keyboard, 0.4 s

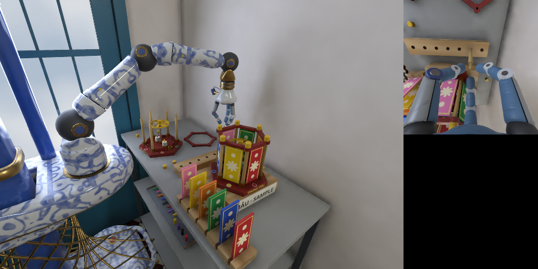R 109 344 808, 0 100 0, 100 0 9, 23, tips 0 -20 146, 17 10 146, -17 9 146. Base. Camera 542, 1 46 89, 100 -2 0

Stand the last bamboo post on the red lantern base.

> f9
